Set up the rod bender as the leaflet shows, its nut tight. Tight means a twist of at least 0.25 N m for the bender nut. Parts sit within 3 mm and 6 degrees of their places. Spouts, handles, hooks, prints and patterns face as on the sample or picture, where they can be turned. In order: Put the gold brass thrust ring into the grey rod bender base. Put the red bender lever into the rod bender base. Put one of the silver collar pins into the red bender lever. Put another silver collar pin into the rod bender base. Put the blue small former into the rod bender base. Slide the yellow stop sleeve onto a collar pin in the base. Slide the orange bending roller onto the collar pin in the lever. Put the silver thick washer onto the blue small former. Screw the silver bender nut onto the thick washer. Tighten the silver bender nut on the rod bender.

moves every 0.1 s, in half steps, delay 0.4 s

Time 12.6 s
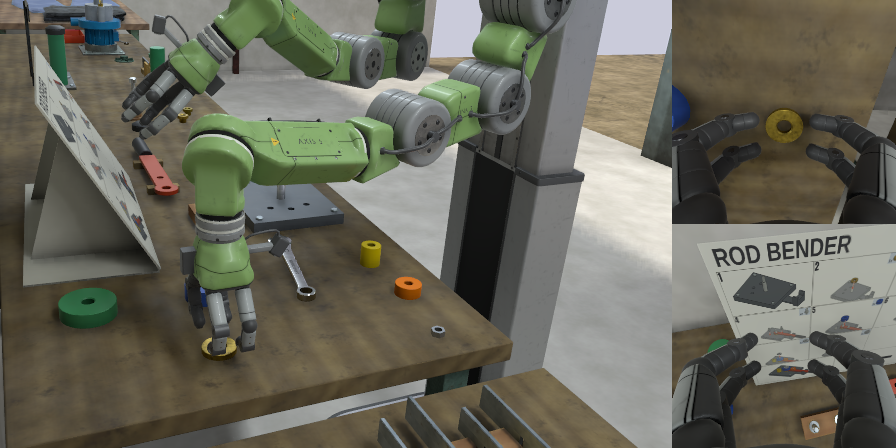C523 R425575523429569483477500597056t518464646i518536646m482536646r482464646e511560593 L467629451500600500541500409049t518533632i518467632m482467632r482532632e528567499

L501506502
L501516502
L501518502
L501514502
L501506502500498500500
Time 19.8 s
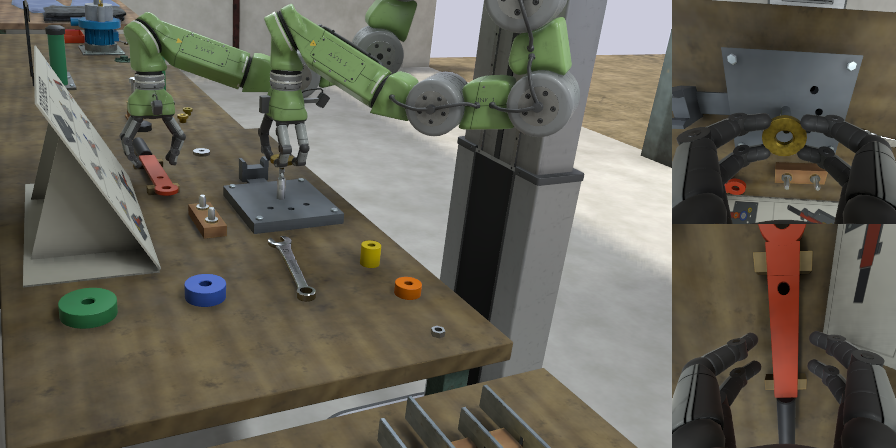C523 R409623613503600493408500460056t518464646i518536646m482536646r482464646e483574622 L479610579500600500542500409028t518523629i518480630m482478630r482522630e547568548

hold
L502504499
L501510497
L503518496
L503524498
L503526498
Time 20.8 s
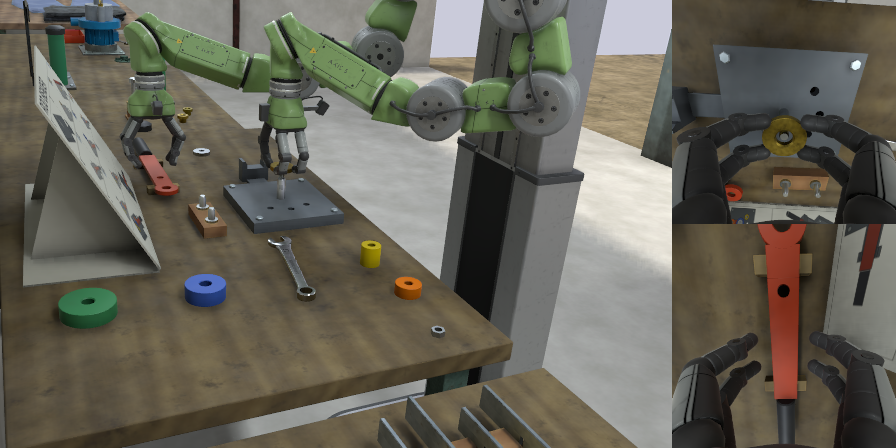C523 R409623613503600493408500460056t518464646i518536646m482536646r482464646e484574622 L479615578500600500542500409028t518523629i518480630m482478630r482522630e548572547

L504528500
L503524498
L503520498
L502516499
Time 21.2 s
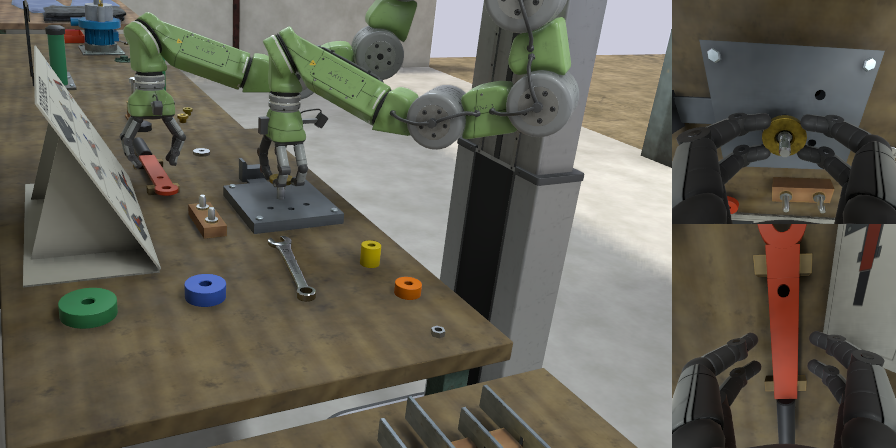C523 R409623613503600493408500460056t518464646i518536646m482536646r482464646e484574622 L479621578500600500542500409028t518523629i518480630m482478630r482522630e548575547

L503512501
L503508501
L503502498
hold
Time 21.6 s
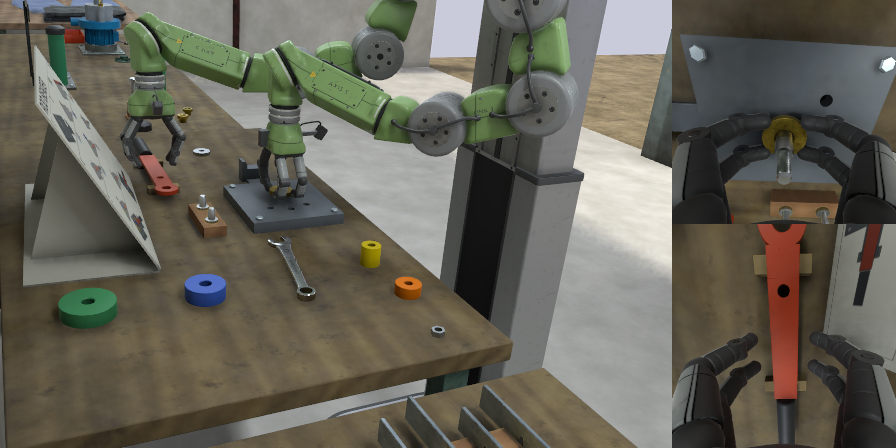C523 R409623613503600493408500460056t518464646i518536646m482536646r482464646e484574622 L479627578500600500542500409028t518523629i518479630m482478630r482522630e549577547

hold
R502506499t500501500i500499500m500499500r500501500
R502516499t500505500i500495500m500495500r500505500
R502518499
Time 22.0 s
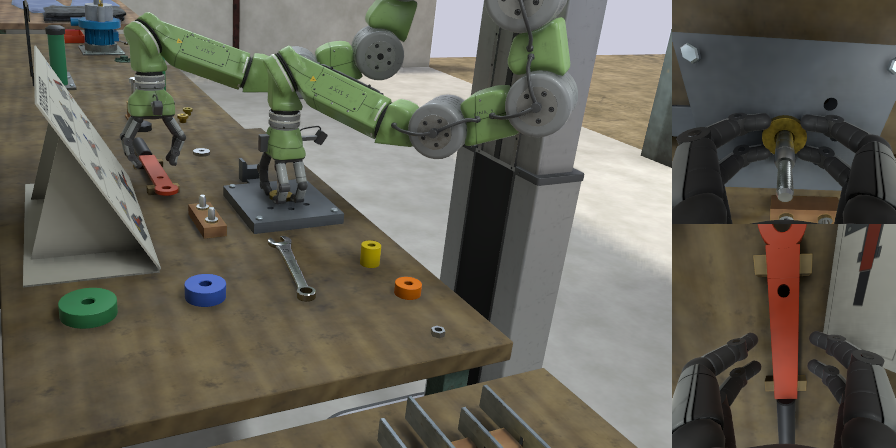C523 R409623613503600493408500460056t518464646i518536646m482536646r482464646e484574622 L479628578500600500542500409028t518523629i518479630m482478630r482522630e549578547

R502512499t500505500i500495500m500495500r500505500
R502506499t500505500i500495500m500495500r500505500
Ri500495500m500495500r500505500
Rt500505500i500495500m500495500r500505500
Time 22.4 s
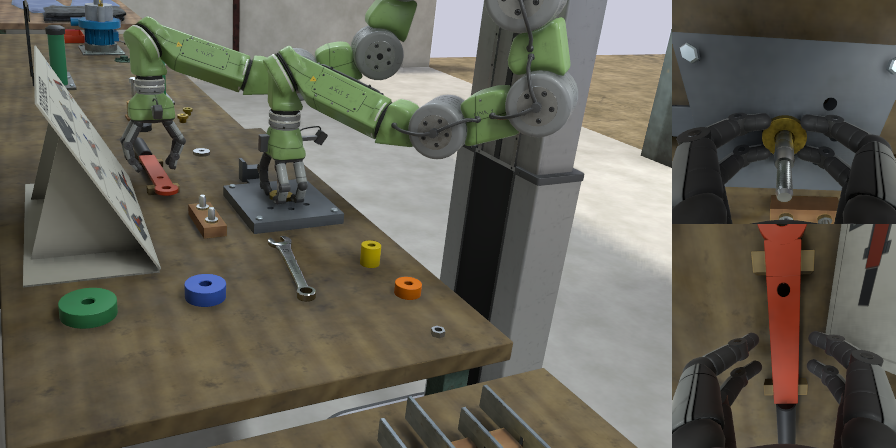C523 R409626613503600493408500460050t518467646i518533646m482533646r482467646e484575622 L479628578500600500542500409028t518523629i518479630m482478630r482522630e549578547

Rt500504500i500495500m500495500r500505500
Rt500504500i500495500m500495500r500505500
Rt500504500i500495500m500495500r500505500
Rt500504500i500495500m500495500r500505500
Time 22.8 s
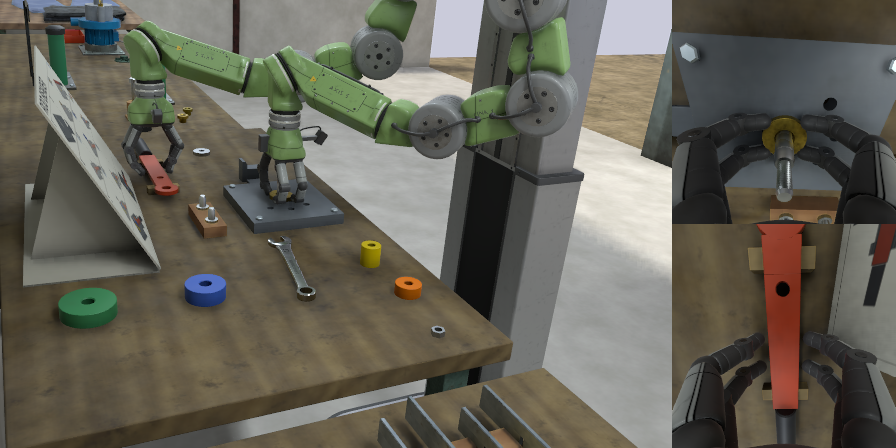C523 R409627613503600493408500460039t518473646i518528646m482528646r482472646e484576622 L479628578500600500542500409028t518523629i518479630m482478630r482522630e549578547

Rt500500501i500499500m500499500r500501500
Rt500511496i500483494m500483494r500517494
Rt500524489i500466483m500466483r500534483
Rt500534482i500454472m500454472r500546472
hold
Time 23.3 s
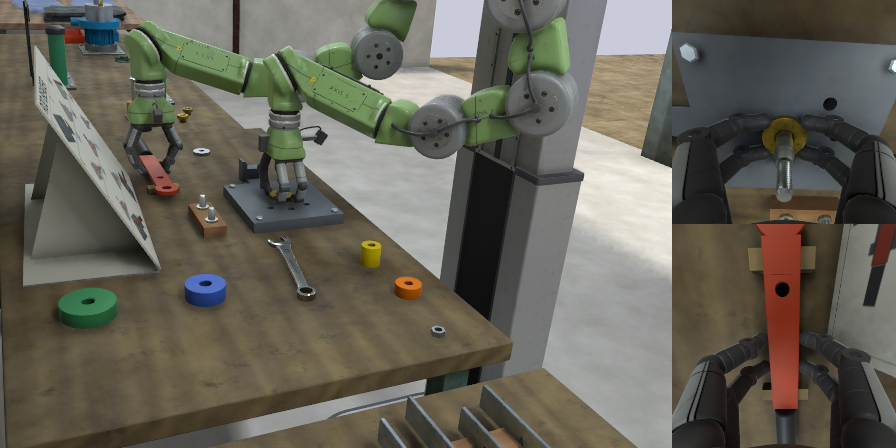C523 R409627613503600493408500460032t518476647i518524647m482524647r482476647e484576622 L479628578500600500542500409028t518523629i518479630m482478630r482522630e549578547

hold
hold
hold
R502494499
hold
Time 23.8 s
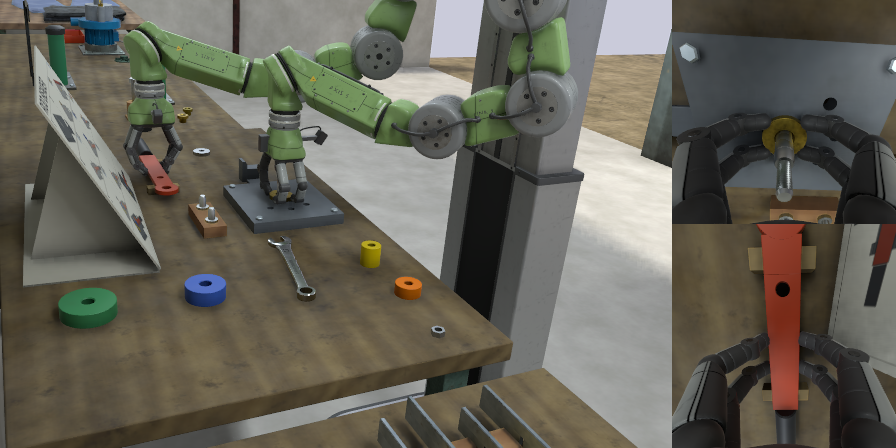C523 R409627613503600493408500460027t518479646i518522646m482522646r482479645e484576622 L479628578500600500542500409028t518523629i518480630m482478630r482522630e549578547

hold
hold
Lt500497499i500504499m500505499r500494498
L502498499500496500500t500499500i500501500m500501500r500499500
Lt500501500i500499500m500499500r500501500
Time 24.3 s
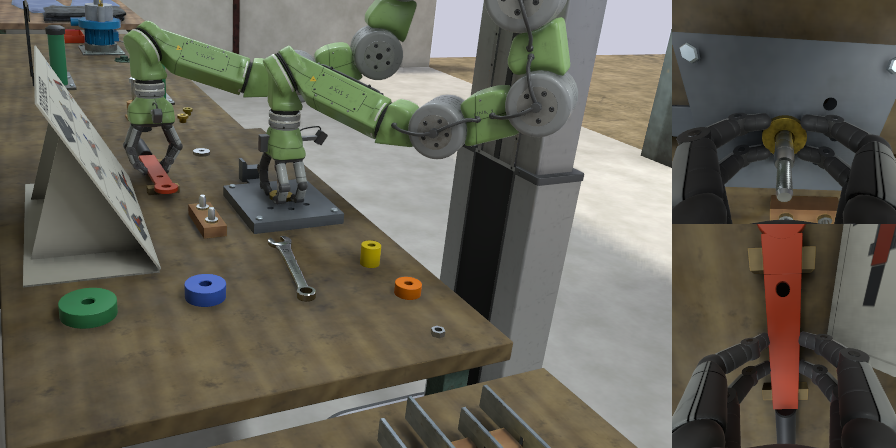C523 R409627613503600493408500460027t518479645i518522646m482522646r482479645e484576622 L479628578500600500542500409028t518523629i518480630m482478630r482522630e549578547

L502496499500496500500t500502500i500498500m500498500r500502500
L503486498t500503500i500498500m500498500r500502500
L504472500t500503500i500497500m500498500r500502500
L504454500t500507501i500491500m500492500r500507500
L502440499
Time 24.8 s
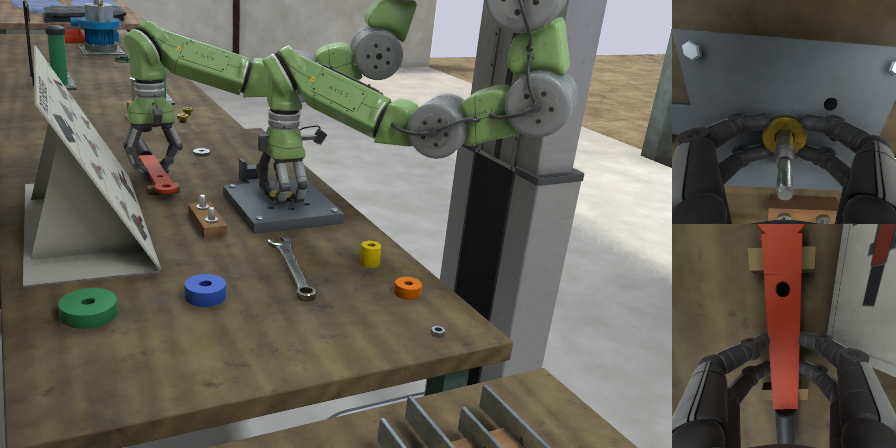C523 R409627613503600493408500460027t518479645i518522646m482522646r482479645e484576622 L479628578500600499545500410031t518524630i518478630m482477630r482524631e549577547

L502432499502498499500
L499432494501494497500t500501500
L484436479503478494500
L468442463508462489500
